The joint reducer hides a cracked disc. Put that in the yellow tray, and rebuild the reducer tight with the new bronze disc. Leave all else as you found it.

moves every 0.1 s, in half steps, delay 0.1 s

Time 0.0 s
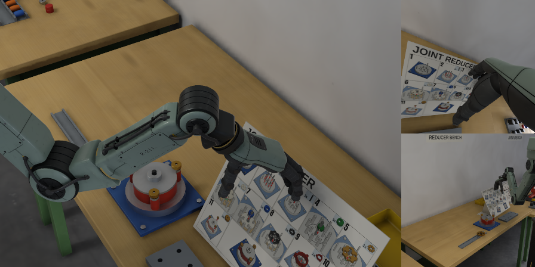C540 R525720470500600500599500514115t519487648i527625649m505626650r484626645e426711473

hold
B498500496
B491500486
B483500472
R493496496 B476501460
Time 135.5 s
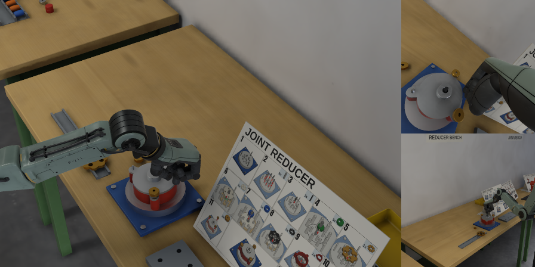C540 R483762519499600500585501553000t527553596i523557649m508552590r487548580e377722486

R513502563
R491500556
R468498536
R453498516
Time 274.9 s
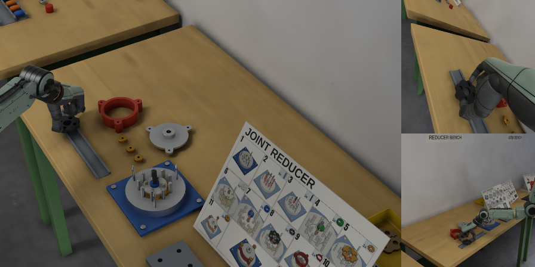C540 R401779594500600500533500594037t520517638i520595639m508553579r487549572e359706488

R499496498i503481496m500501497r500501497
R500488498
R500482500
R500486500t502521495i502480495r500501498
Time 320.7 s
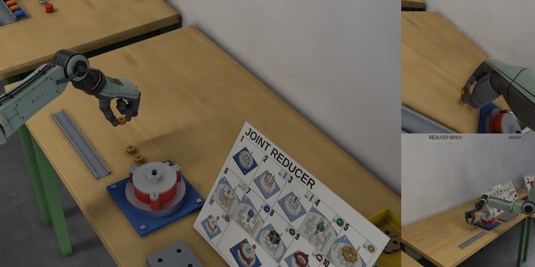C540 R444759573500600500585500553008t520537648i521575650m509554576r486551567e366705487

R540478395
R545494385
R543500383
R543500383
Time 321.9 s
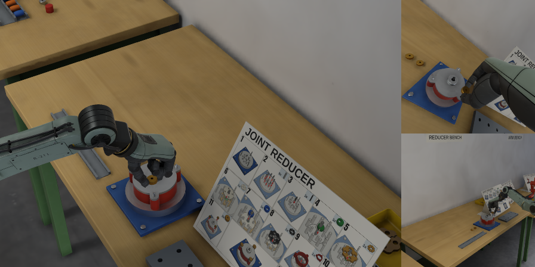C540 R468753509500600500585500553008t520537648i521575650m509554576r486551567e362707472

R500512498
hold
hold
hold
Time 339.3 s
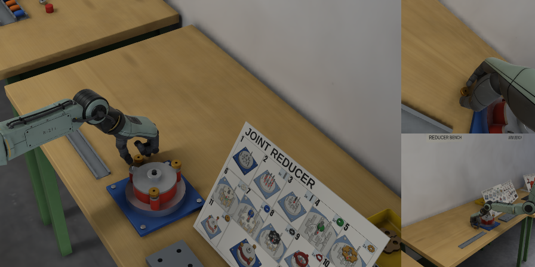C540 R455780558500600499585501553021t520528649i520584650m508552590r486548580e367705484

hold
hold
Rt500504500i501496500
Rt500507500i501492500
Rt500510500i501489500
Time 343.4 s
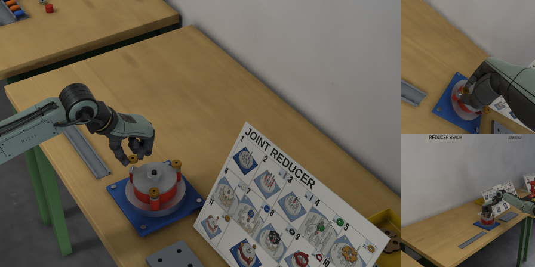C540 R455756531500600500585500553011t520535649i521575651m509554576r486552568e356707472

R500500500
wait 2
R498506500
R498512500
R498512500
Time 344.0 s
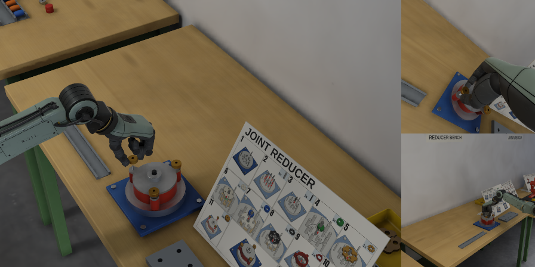C540 R455756531500600499585500553010t520535649i521576651m509553578r486551569e356707472

R500510500
R500510500
R500510500
R498508500
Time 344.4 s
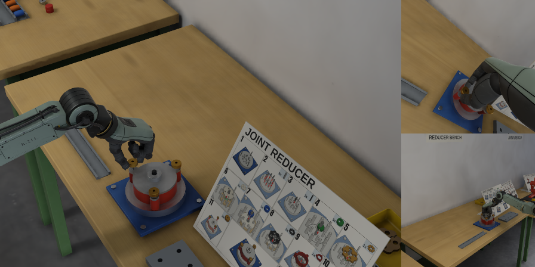C540 R455759531500600499585500553010t520535649i521576651m509553578r486551569e355707472

R500506500
R500506500
R500504500
R500502500
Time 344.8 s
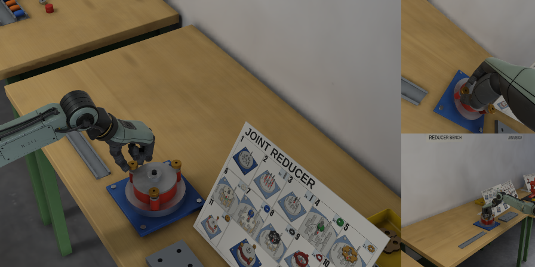C540 R455761531500600499585501553010t520535649i521575651m509553578r486551569e355707472

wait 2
Rt501503499i500497499
Rt501500500i500499500
Rt500499500i500501500
hold
Rt500499500i500501500
Rt500499500i500501500
Rt500495500i499505500
Ri499506500m500500502r500498505
Rt500498500i499504500m500497505r500498507
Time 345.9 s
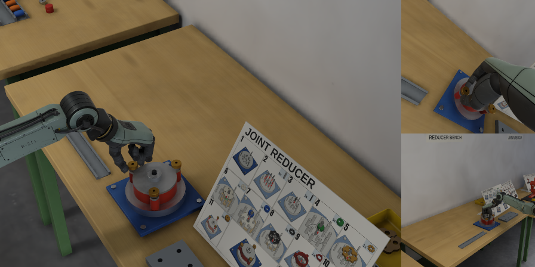C540 R455761531500600500585500553015t519531649i521578651m509553578r486551569e355707472

Rt500501500m499499508r500499507
Ri500499499r500500505
Rm500502504
Rm500500503
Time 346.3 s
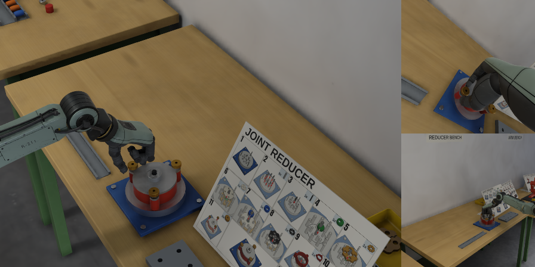C540 R455761531500600500585500553018t519530649i520582651m508551585r486549578e355707472

R500498500m500500503r500500501
R498492500
R500480500m500501502
R500470500m500501501
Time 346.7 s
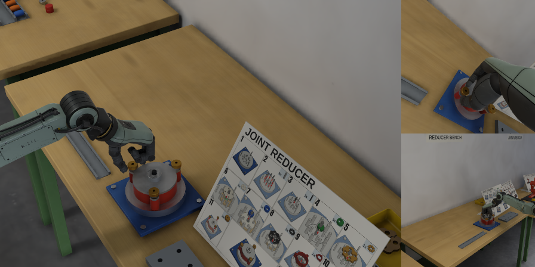C540 R454760531500600500585500553018t520530649i520582650m508552589r486549579e355707472

R502468500
R502478500
R500490500
hold
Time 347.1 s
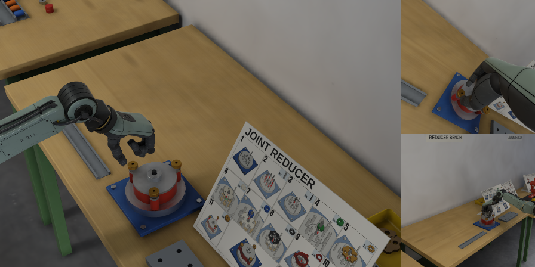C540 R455754531500600500585500553018t520530649i520582650m508552589r486549579e355707472

hold
hold
Rt505503500i500505501m500500501
Rt533517497i499526499m499503520r500499508
Rt556540483i504555491m497532553r499508537
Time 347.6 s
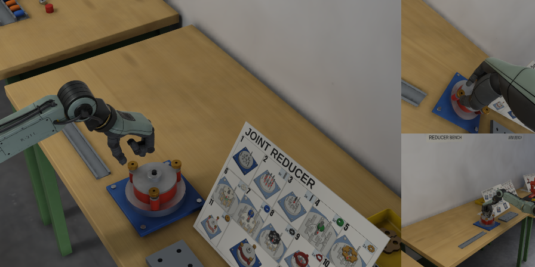C540 R455754531500600500585500553018t524532649i520586651m508552591r486549580e355707472

Rt554560463i511573473m495594551r494556562
Rt523568450i512555473m499624506r492617531
Rt491556456i510531477r493605500
Rt486530475i505512488r496557478
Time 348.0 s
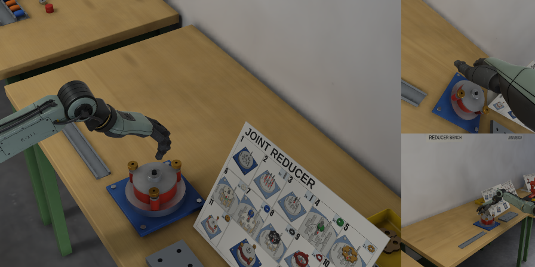C540 R455754531500600500585500553041t586603604i531663625m504664638r480638641e356707472

Rt492509494i501500500m501506494
Rt500491508i493473522m499481514r500493505
Rt493474516i489434535m499417523r502449520
Rt479459514i491406525m501382485r506398498
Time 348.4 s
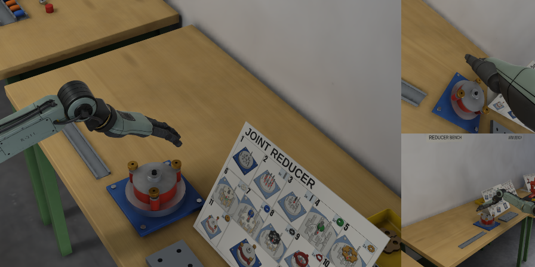C540 R455754531500600500585500553024t573616597i529652634m505666636r478659629e355707472

Rt464450501i498417506m503406451r508401453
Rt465457492i501455496m502460451r506443442
Rt479474492m501492478
Rt488488496i500498499m501497492
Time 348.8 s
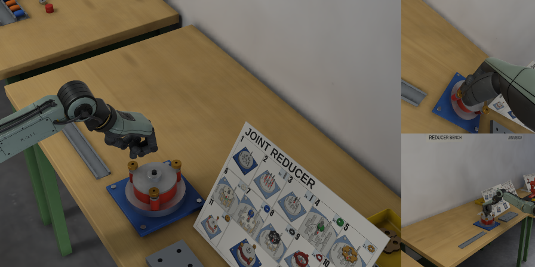C540 R455754531500600499585500553000t539560603i523556648m507553597r487549589e355707472

Rt490497495m500500494r500500493
R499500496t495501497
R497498489t499501496i500501501
R491498479t499501497
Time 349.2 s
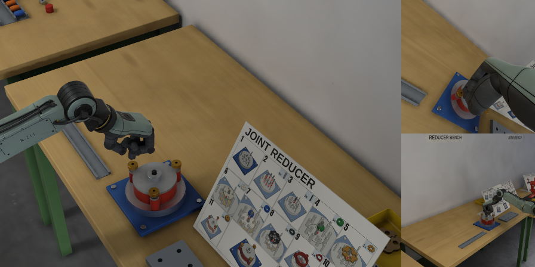C540 R454754530500600499585500553000t528551600i524557649m508553590r487548580e355707472

R486498466i500501500
R486500466t499501499
R492498475i500499500
R495500486i499500500
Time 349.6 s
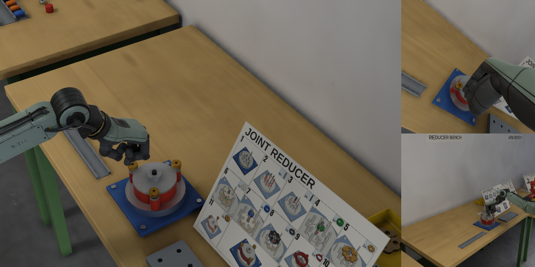C540 R452753524500600500585500553000t527553597i524558649m507553590r487548580e351707470

hold
R500500498
hold
hold
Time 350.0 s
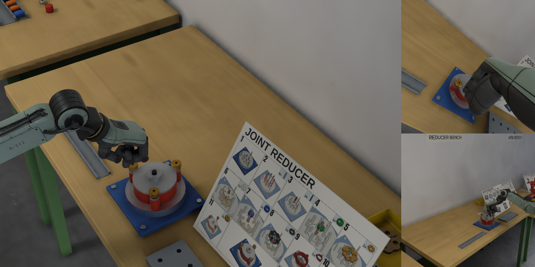C540 R452753522500600500585500553000t527553597i523557649m507553590r487548580e350707469

hold
hold
hold
R500508500
R500516500
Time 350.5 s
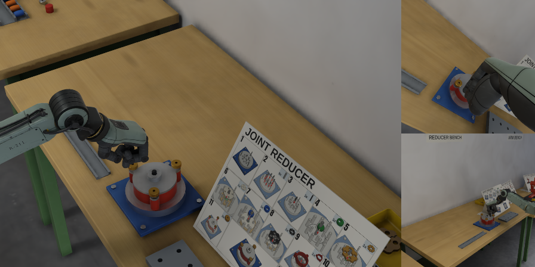C540 R452754522500600500585500553000t527553597i523557649m507553590r487548580e350707470

R500522500
R500526500
R500524500
R500518502
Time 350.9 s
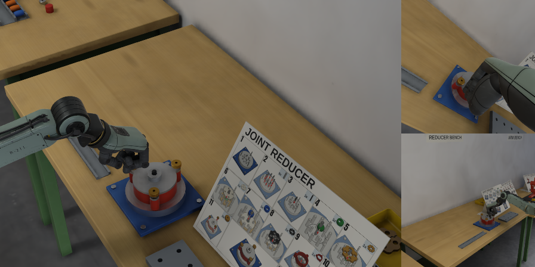C540 R452759522500600499585501553000t527552597i523557649m507553590r487548580e350707469

R490514516
R484508533
R492502548
R507500553
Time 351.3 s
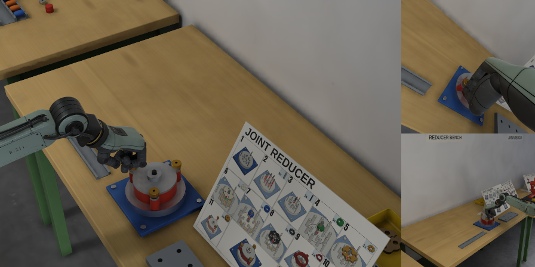C540 R449761527500600499585501553000t527552597i523557649m507553590r487548580e349707469

R529500540i500502501
R549498520i500502501
R550500488i499504501
R539500460i499505502
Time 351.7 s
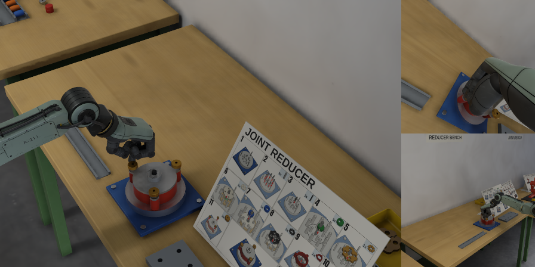C540 R456761535500600499585501553000t527552597i524556648m507553590r487548580e357707473

R505500448i499503501
R473498452
R454500478
R450500510i500499500
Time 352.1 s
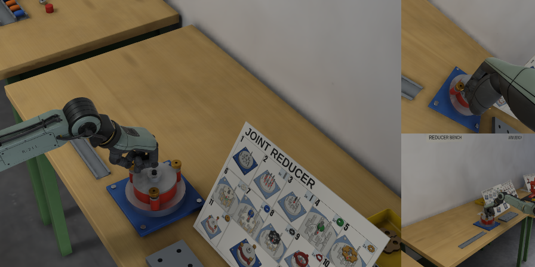C540 R455761525500600500585500552000t527553597i523561650m507553590r487548580e355707472

R468502537i500497499
R494502556
R525500547i500501500
R547500526
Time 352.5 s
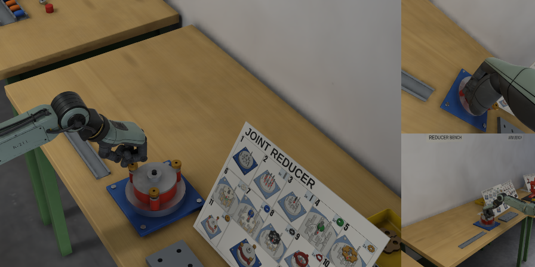C540 R450762533500600499585501553000t527553597i524553647m507553590r487548580e352707470

R551498492
R540498463
R509500447i499503501
R477500451
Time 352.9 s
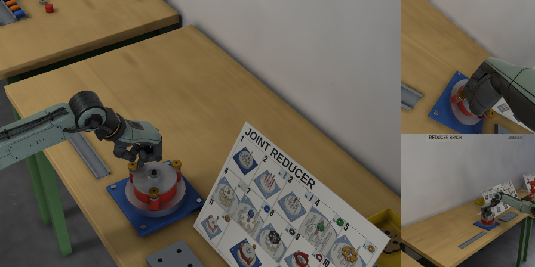C540 R459761532500600499585501553000t527553597i523559649m507553590r487548580e359707474

R456500477
R451500508i500499500
R466500537
R493500554i500501500
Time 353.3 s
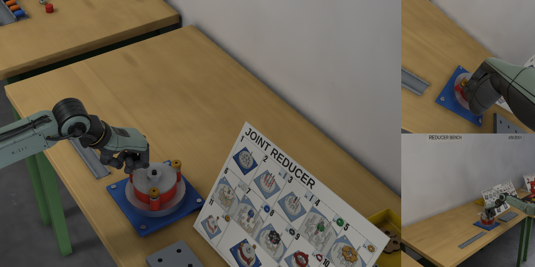C540 R451761525500600500585500552000t527553597i523558649m507553590r487548580e350707470

R525500547i499502501
R547500528i499505502
R551498494i498508503
R542498465i499507502
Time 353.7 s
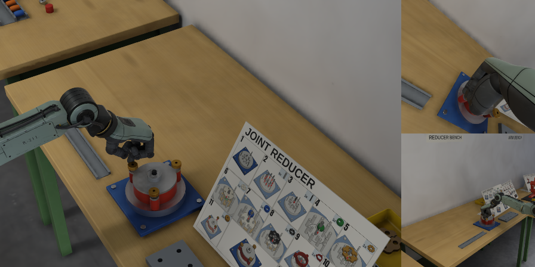C540 R455762535500600499585501553000t527553597i523556648m507553590r487548580e356707473

R512500450
R481500452i500502500
R458500477
R451500506i499503500
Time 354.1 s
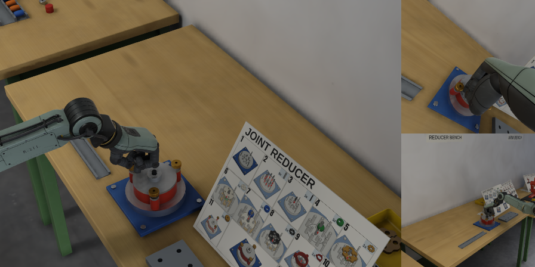C540 R456762525500600500585500553000t527553597i523559649m507553590r487548580e355707472

R465502535
R489502553
R523500549
R546498530i499505501
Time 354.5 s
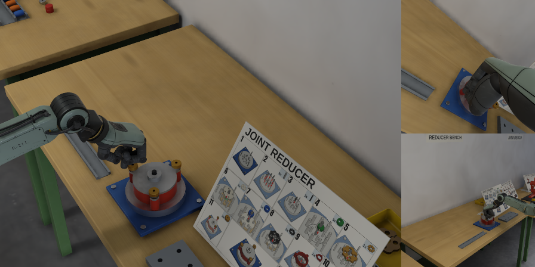C540 R450762532500600499585501553000t527552597i524554648m507553590r487548580e351707470

R554498499
R545498468i499506502
R515500448i499506502
R483498451i499503501
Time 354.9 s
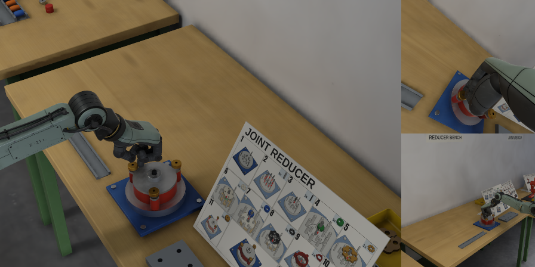C540 R459762530499600499585501553000t527553597i523560650m507553590r487548580e358707474

R461498474i500498500
R452500505i501496499
R465502533i500498499
R487502554i500498499
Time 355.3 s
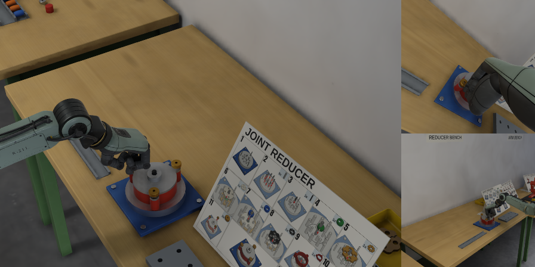C540 R451762526500600500585500552000t527553597i523557649m507553590r487548580e351707470

R519498550
R543498533i500502501
R555498503i500502501
R546498470i499503501
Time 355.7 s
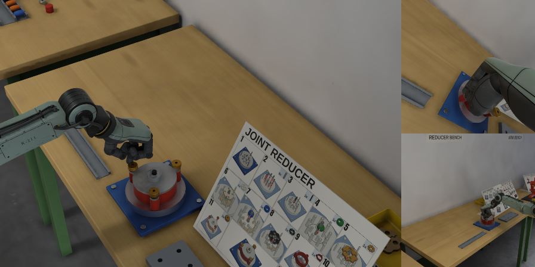C540 R454762535500600499585501553000t527552597i524555648m507553590r487548580e355707473

R518500451i499502501
R486500449
R462498470
R451500500
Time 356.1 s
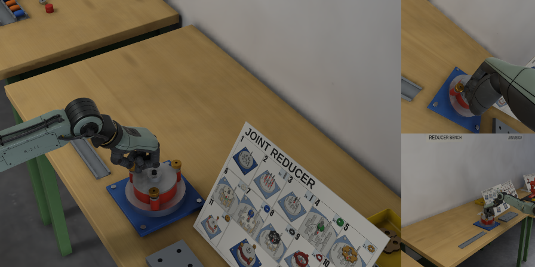C540 R456762525500600500585500553000t527553597i523558649m507553590r487548580e356707472

R463502532
R485502552i500501500
R517500547
R543498533
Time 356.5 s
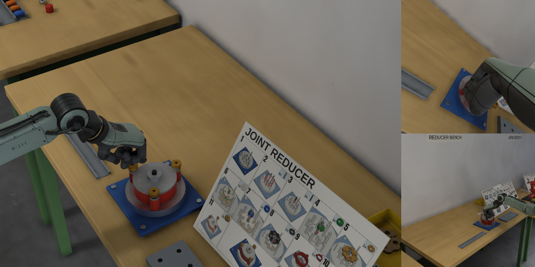C540 R450762532500600499585501553000t527552597i524554648m507553590r487548580e351707470

R552498505i499503501
R548498473i499503501
R523500450i499504501
R495500443
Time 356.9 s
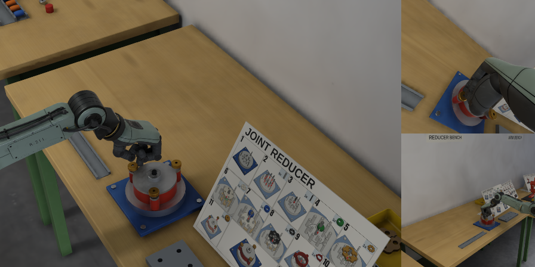C540 R459762531500600499585501553000t527553597i523558649m507553590r487548580e358707474

R486500464
hold
Ri500501501
hold
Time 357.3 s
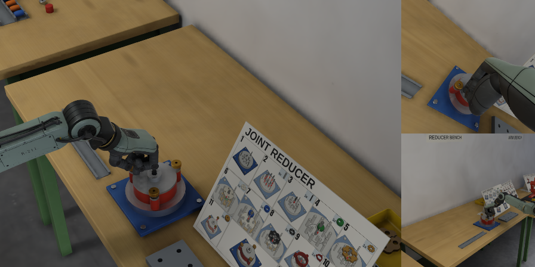C540 R457762525500600500585500553000t527553597i523557649m507553590r487548580e355707472

Ri500501500
Ri500499500
R499498498
Ri500499500
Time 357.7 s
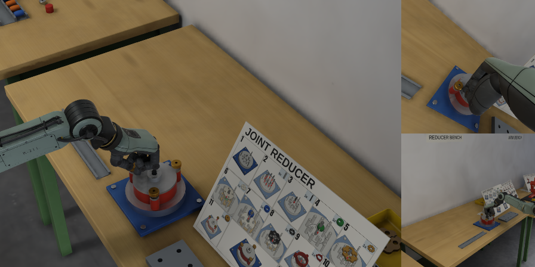C540 R457762525500600500585500553000t527553597i523558649m507553590r487548580e355707472

R500498500
hold
hold
hold
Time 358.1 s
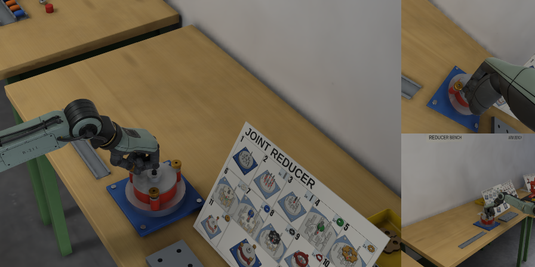C540 R457762525500600499585500553000t527553597i523558649m507553590r487548580e355707472

R471502507
R448502520
R465502541
R494500565
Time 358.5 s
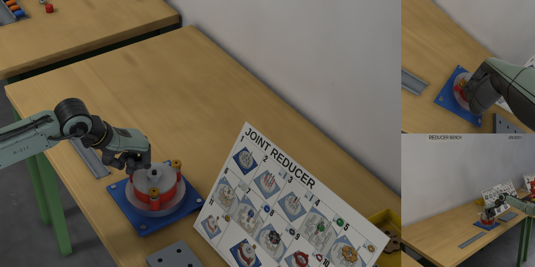C540 R451762526500600499585501552000t527553597i524555648m507553590r487548580e351707470

R519498556i499505502
R534500539i499506502
R552500515i499504501
R568496500i500501500
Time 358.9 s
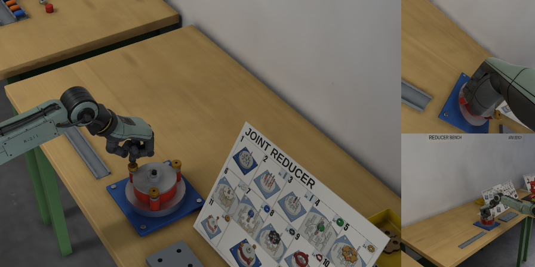C540 R455762537500600499585501553000t527553597i523556649m507553590r487548580e356707473

R581494497i500502501
R588494501
R585496505i500501500
R579498499
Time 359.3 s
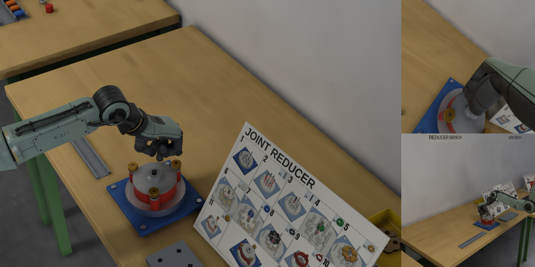C540 R474761536499600500585501553000t527553597i523558649m507553590r487548580e371705480

R564498483
R547496466i499502501
R518498451
R490500448
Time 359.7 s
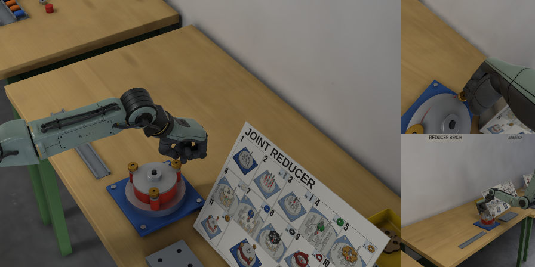C540 R487761532499600500585501553000t527553597i523558649m507553590r487548580e383702482

R463502466
R449500491i500499500
R457500524
R478502548
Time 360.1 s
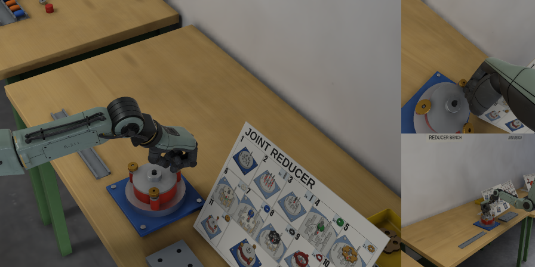C540 R479761526500600500585500552000t527553597i523557649m507553590r487548580e375704478

R510502550
R538500536i500502501
R550498508i499504502
R549498477i499506502
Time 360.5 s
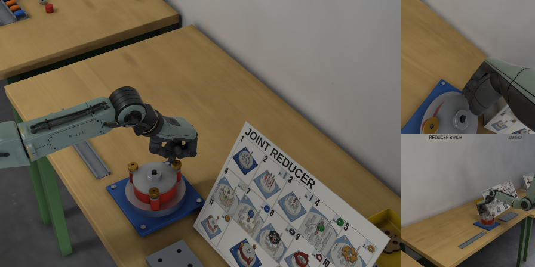C540 R481761536499600499585501553000t527553597i524553647m507553590r487548580e378703482

R527500451i499506502
R494500443i500501500
R464498462i500501500
R450498496i500499500
